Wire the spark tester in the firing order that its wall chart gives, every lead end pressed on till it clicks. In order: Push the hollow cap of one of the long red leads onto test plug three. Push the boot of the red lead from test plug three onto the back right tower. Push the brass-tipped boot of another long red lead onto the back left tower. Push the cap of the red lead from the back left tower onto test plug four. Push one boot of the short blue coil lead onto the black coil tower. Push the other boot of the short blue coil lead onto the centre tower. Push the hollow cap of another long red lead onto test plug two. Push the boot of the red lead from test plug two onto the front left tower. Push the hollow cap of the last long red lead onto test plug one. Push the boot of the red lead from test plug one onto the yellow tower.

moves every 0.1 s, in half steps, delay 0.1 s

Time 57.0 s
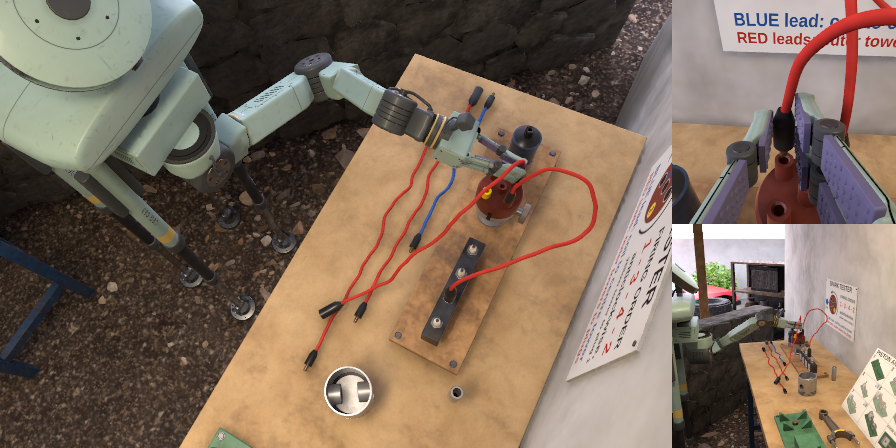C567 R554737372588524460458500409015e456772458

R502508498
R500512498
R500516498
R500520498
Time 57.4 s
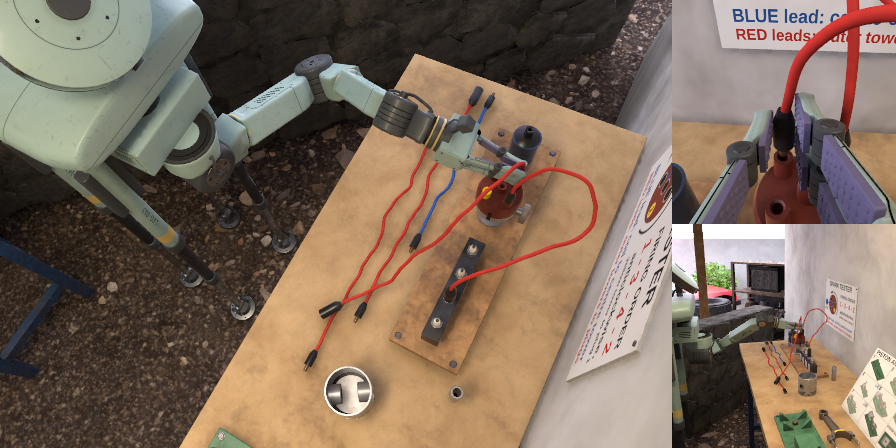C567 R554739371588524460459501409015e455773458

R500524498
R502530498e492514503
R502528498
R504530498
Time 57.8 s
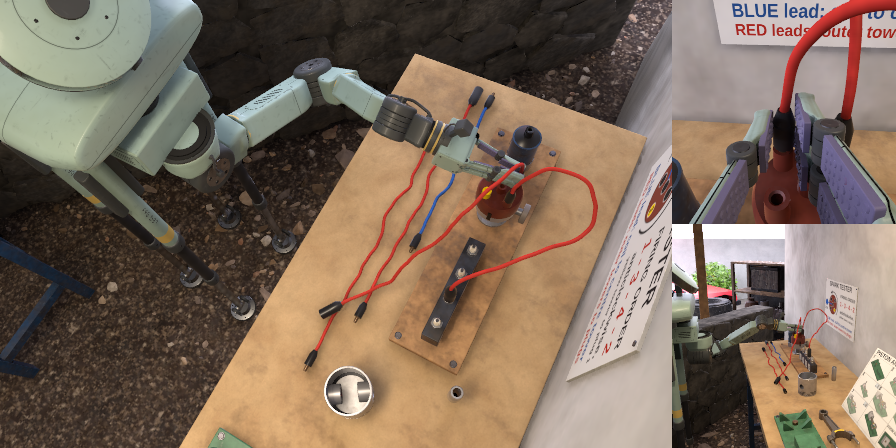C567 R554742371589522460459501409015e454776458

hold
hold
R504512498
R502502498
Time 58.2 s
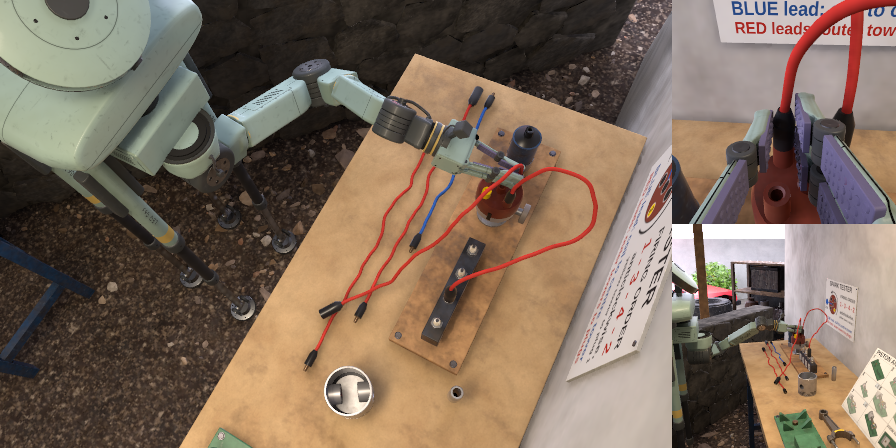C567 R554742372589522460458501409015e454777458

R502498498
R500494498
R500494500
hold
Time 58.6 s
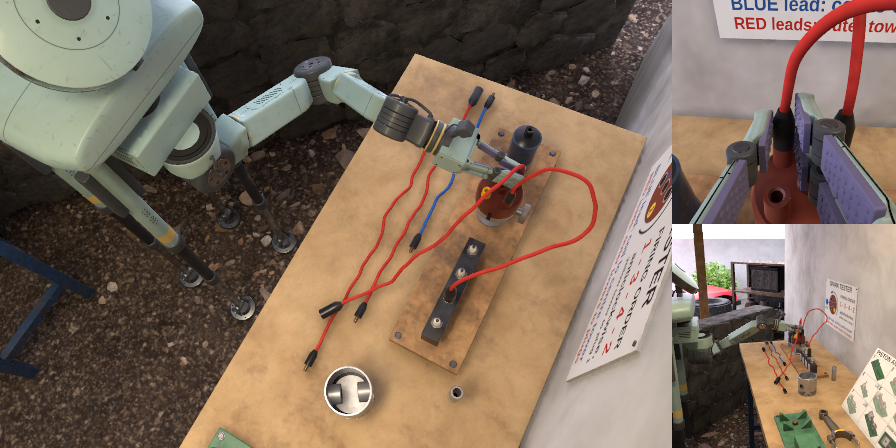C567 R554742371588525460459500409015e455775458

R500494500
hold
R500500500500500500500
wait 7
R500500500500500500510
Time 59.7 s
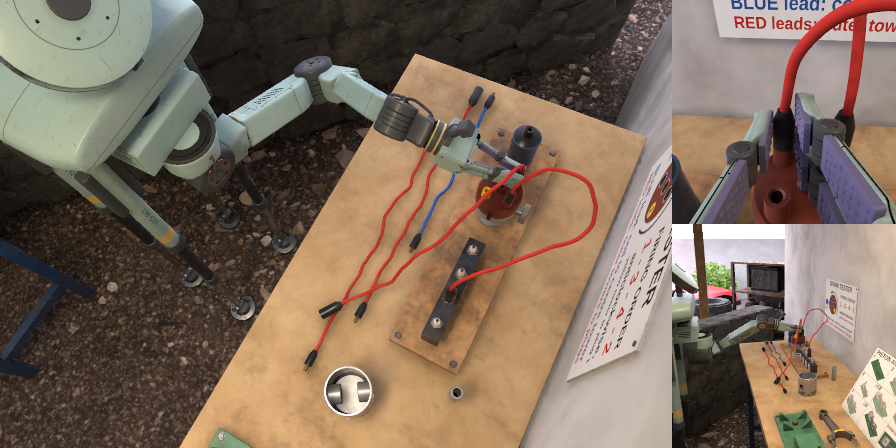C567 R554742371588525460458500409015e455774458

hold
hold
hold
hold
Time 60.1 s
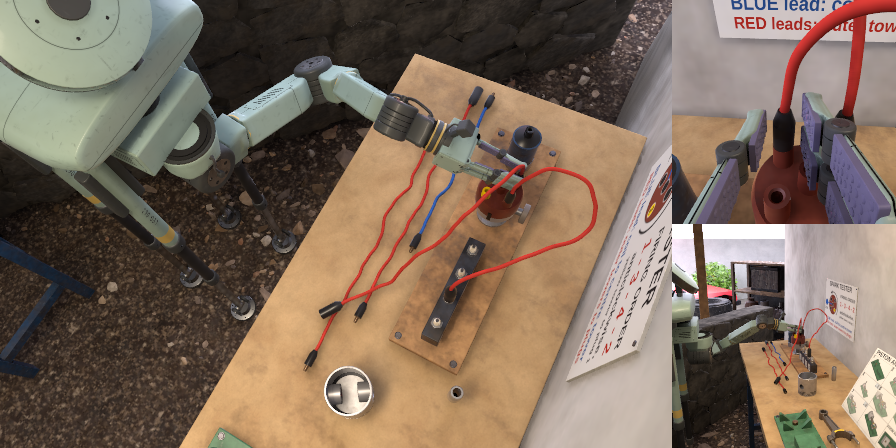C567 R554742371588525460458500409025e455774458

R496498502
R489494505500500498500
R475490511
R460490518
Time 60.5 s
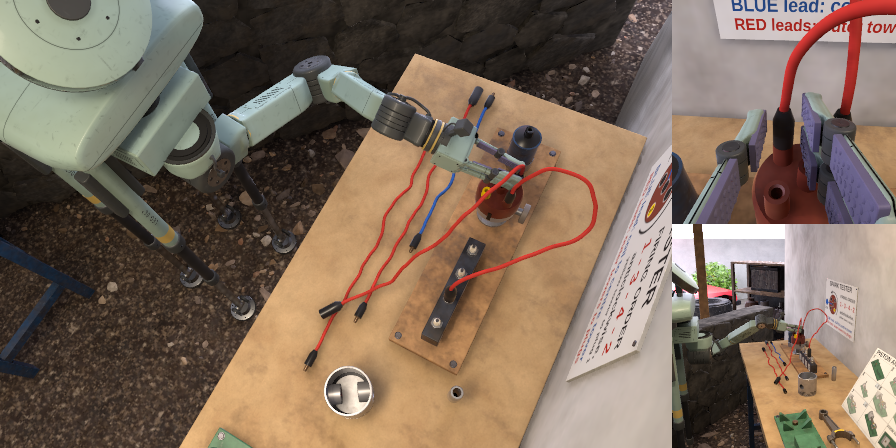C567 R552741372588524460458501409025e454775458

R444488520498500504500
R432486517497500510506
R425488502495500524500
R422496482492498539500e509442511
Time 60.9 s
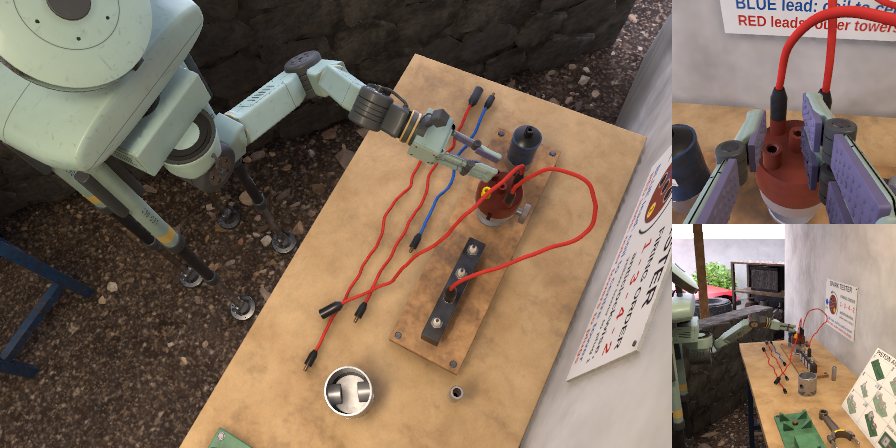C567 R538738375586530459459496409032e448773464

R418506459488498553500e531428495
R416514443487498565500e546424481
R415518433486500573500e556428466
R415516431486498575500
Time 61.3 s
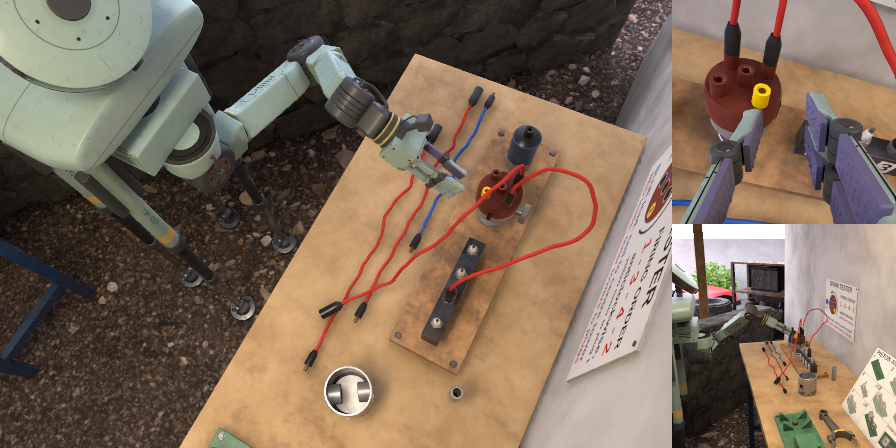C567 R521741365568559456467471410031e456759461

R415516431486498575500
R413518430484498575500
R411520428486498575500
R409522428490496573500
